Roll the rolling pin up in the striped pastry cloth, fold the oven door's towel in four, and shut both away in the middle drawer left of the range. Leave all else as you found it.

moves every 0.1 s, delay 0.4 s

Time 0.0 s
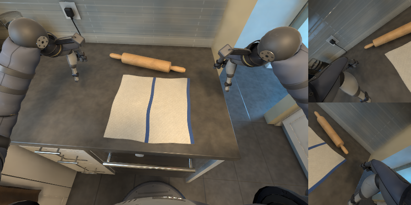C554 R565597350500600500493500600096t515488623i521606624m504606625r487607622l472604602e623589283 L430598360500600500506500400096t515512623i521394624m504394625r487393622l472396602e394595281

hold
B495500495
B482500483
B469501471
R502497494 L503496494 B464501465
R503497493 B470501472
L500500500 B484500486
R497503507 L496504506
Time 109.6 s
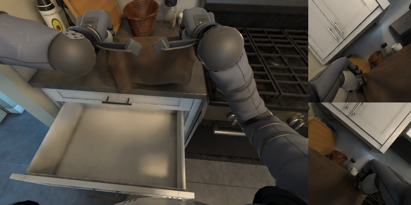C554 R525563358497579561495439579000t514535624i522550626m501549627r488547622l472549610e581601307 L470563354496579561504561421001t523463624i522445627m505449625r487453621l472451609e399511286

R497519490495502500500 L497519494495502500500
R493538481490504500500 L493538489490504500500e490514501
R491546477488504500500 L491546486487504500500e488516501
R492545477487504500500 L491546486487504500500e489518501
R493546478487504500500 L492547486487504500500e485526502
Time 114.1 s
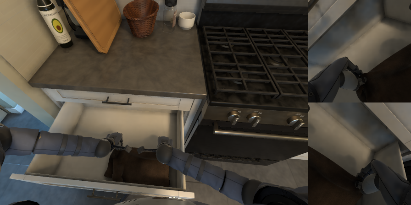C554 R512700315499599486507514599000t514535624i522550626m502549626r488547622l472549610e581631259 L457700319499599486492486401001t522464625i522447627m505450624r487453621l472451609e397594286

R503516527 L502517526
R503513525 L501513523
R502509521 L501509520
R502505513 L501505512
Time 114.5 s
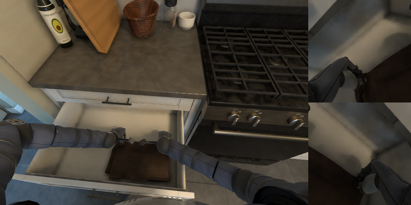C554 R513709326499599486507514599000t514535624i522550626m502549626r488547622l472549610e576631266 L458709331499599486492486401001t522464625i522446627m505450624r487453621l472451609e406599290

hold
hold
hold
hold
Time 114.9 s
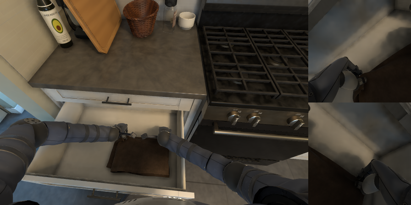C554 R514714334499599486507514599000t514535624i522550626m502549626r488547622l472549610e571630271 L458714339499599486493486401001t522464625i522446627m505450624r487453621l472451609e413601292

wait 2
R501500501t504531486i497481491m503491494r500501500l500501500 L499500501t497467485i497521491m500505497r500499500l500499500
R501500503t503519493i499493497m502499497r499507501l499505500 L499500503t495481492i499510495m499498499r500493501l499493501
R500500504t501500499i499509500m501512500r498516501l499515501 L499500504500499501500t493500499i499493500m499488501r500487501l498486501
R500500504t500490501i499515501m501513500r500519500l501519500 L499500504t492510500i499487499m500489500r500485500l499480500e504498505
R501499505t500488501i499516500m502513499r501514500l501515500 L499500505t492512500i499488499m500486501r501490499l501487499
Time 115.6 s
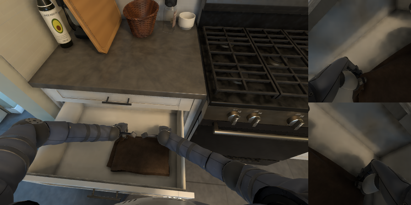C554 R514714335499599486507514599000t514535624i522550626m502549626r488547622l472549610e571630271 L458713339499599486493486401001t522464625i522446627m505450624r487453621l473451609e413601292

R501497506t500496501i499504499m501503499r501500499l501501499 L500498506t495504500i499497499m500497501r500497500l502499499
R500494506t500495500i500505499m500507500r500504500l500504499 L501494506t499506499i499495499m500493500r500492500l501496499
R500490505501500500500t500491500i500509499m500511500r500510500l500510499 L501490505501500500500t501509500i500491500m500491500r500488500l500490500
R500484504502500500500r500510500 L500485504502500500500i500491500r500490500
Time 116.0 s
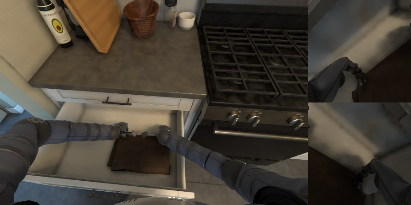C554 R514714336499599486507514599015t515531624i521562626m503561626r487564622l472565610e571629272 L458713340499599486494486401016t516469625i522437626m504438625r487439622l471434610e414600294

R500479502503500500500r500506500e511497501 L500479503503500500500r500494500
R499473498503500500500 L500473499503500500500
R500468494504500500500 L500468494504500500500e478482498
R499463489505500499500 L500462489505500499500e474480495
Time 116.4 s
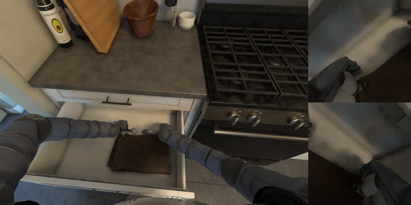C554 R514710339499599487507513599035t515522625i521572625m504572626r487572622l472574609e572629273 L458710343499599487494487401036t515478624i521428625m504428625r488428622l472426609e413598295

R499458486506500499500 L499458485506500499500e472480491
R498456482506500499500 L499456483506500499500e472481489
R498455481506500499500 L499454481506501499500e473481488
R498453481506500500500 L499453481506501500500e475480487
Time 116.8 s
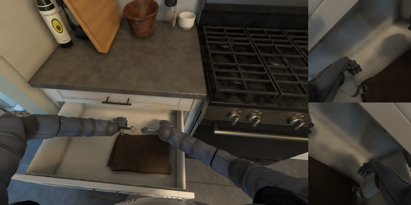C554 R514698338499600493507507599042t515519625i521575625m504575625r487575622l472577609e579628271 L458698342499600493494493400042t515482624i521425625m504425626r487424622l472423609e403591293

R498452483505500500500 L499452483505500500500e478480488
R499451487504500499500 L499451487504500500500e481480489
R499450490504499499500 L499450490504500500500e483477491
R499449495503499499500 L500449494503500499500e485475492
